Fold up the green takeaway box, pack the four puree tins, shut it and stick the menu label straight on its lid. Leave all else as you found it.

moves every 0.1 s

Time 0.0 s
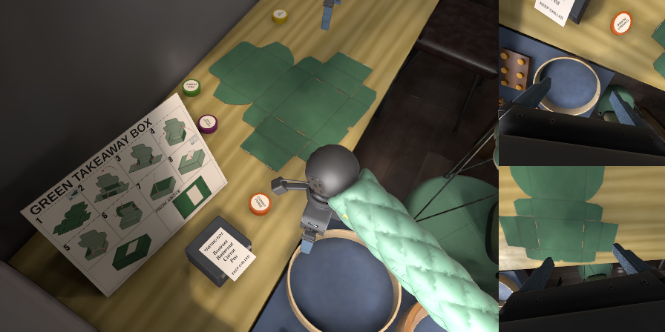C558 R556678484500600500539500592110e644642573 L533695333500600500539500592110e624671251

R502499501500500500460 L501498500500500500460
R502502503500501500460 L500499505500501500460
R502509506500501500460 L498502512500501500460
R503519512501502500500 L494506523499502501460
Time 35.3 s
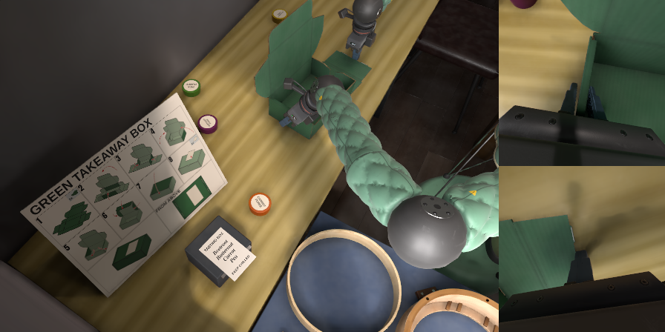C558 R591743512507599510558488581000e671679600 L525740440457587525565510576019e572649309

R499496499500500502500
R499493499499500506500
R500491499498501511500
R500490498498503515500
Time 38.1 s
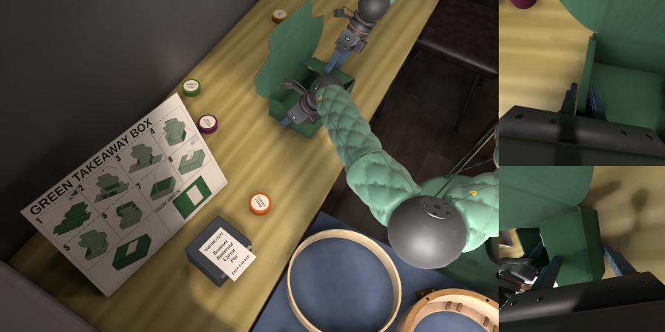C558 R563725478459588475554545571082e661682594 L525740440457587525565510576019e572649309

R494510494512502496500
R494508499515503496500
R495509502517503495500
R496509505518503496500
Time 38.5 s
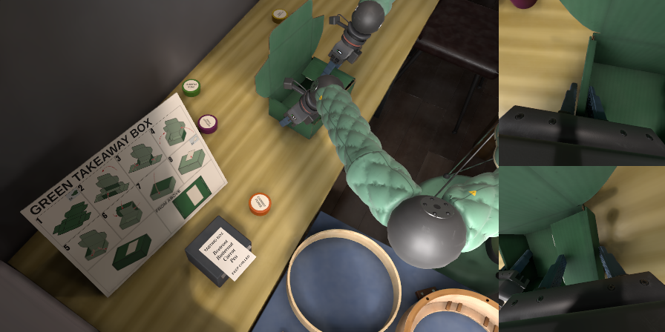C558 R560729477465593497559525577062e650676585 L525740440457587525565511576019e572649310

R498510506518503497500
R499511508518504498500
R500512509518504500500
R503512511518502502500
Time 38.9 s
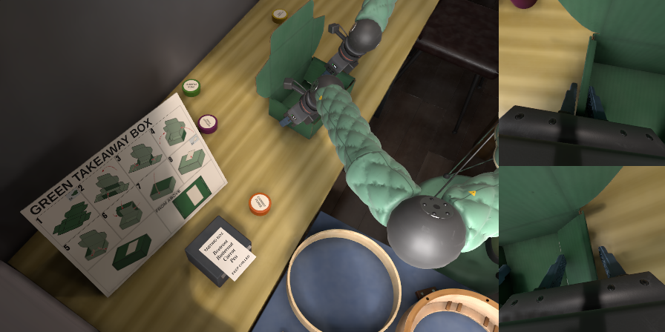C558 R560734481466591524563503578062e641669577 L525740440457587525565511576019e571649310

R506513512516501503500
R507511510513501502500
R506509508509500500500
R503505504505499499500
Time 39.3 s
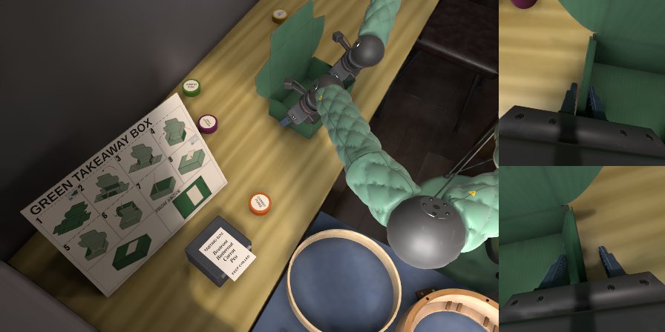C558 R562738485464585539563491577062e638667573 L525740440457587525564511576019e571649310

hold
hold
R502499500500500500460
R502499500500500500460
R501499501500500500460
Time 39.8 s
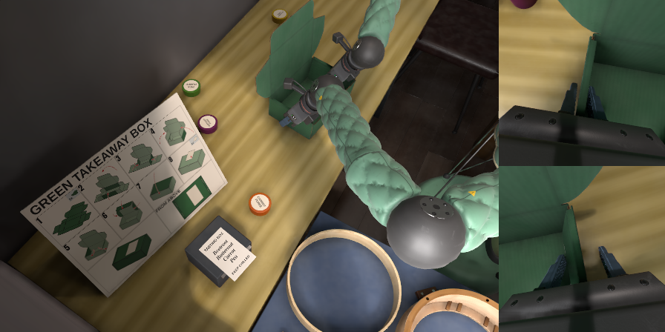C558 R562738484464585540563490577055e637666572 L525740440457587525565511576019e571649310

R501499502500500500460
R502500505501501499476
hold
R501501501502500499495
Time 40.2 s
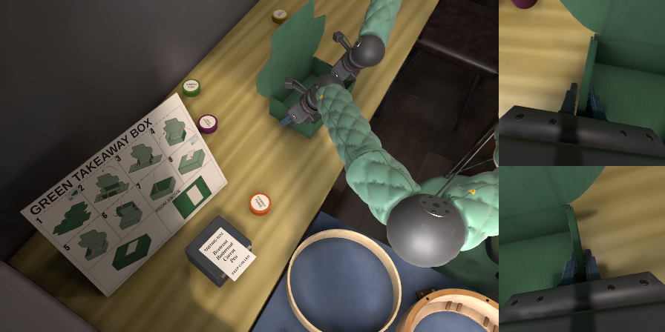C558 R562738485464585539563492577013e638667573 L525740440456587524564511576019e571649310

hold
R501501501502501499500
hold
hold
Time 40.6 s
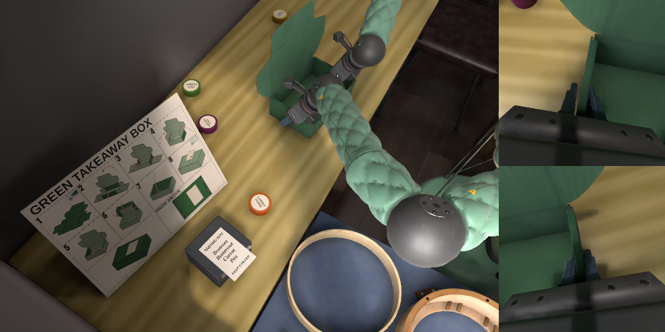C558 R562738484463585538563493578012e638667574 L525740440456587524564511576019e571649310

R501501501503501498509
R501502501
R501504501
R500505501501501499509
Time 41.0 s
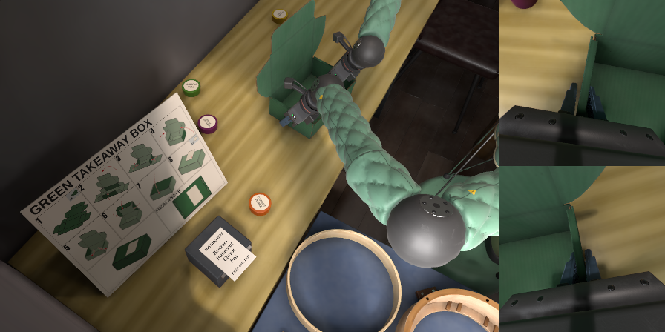C558 R562739485464585539563491577014e638667573 L525740440456587524564511576019e571649310

R500508501
R500510501501500500509
R500512501502500500500
R500513501
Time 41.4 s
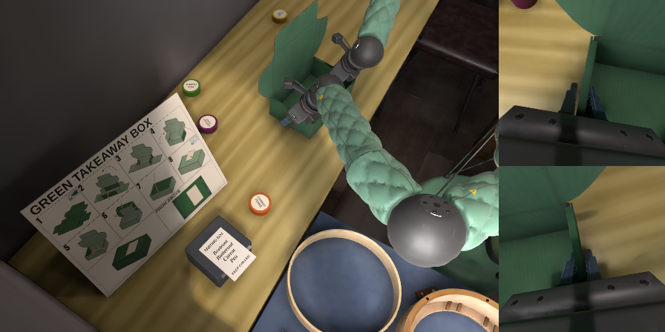C558 R562740484466586538563491577015e637668573 L525740440456587524564511576019e571649310

R499513501
R499512502503500502510
R499512502504500503504
R498512502504500503497
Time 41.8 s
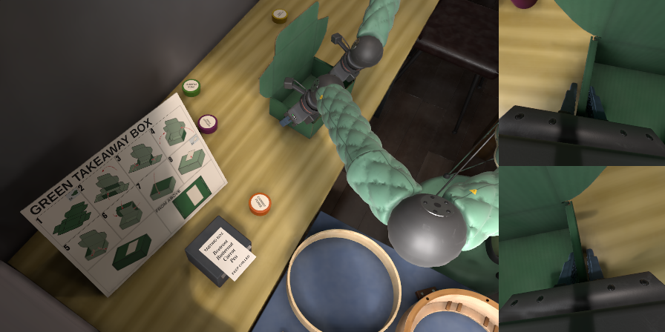C558 R562740484467587537563491577019e638668573 L525740440456587524564511576019e571649310

hold
hold
R498512502504501503497
hold
hold
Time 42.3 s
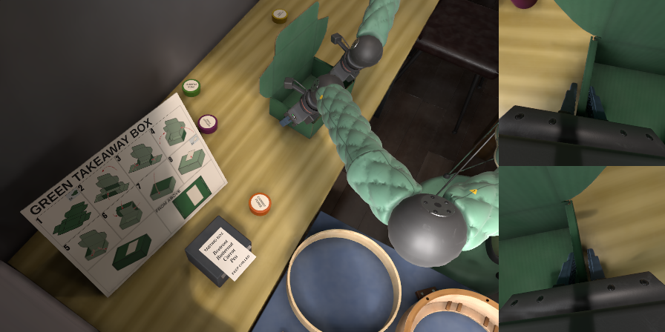C558 R562740484467587536562491578019e638669573 L525740440456587524564511576019e571649310

R498511503
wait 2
L498510500503500503521
L498509500
L498506500
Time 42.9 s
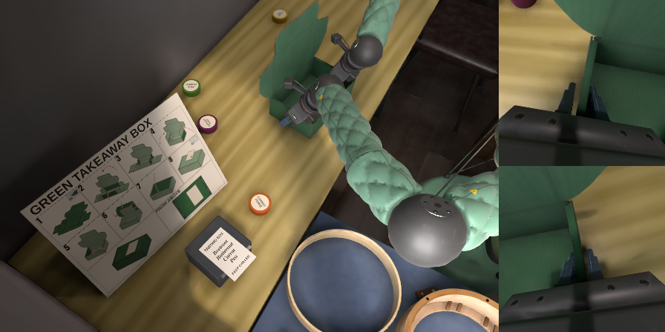C558 R562740484467587537562491578019e638669573 L525740440457587524564511576036e571649310

L498502500
L499496499
L500489499
L502477497e505494493
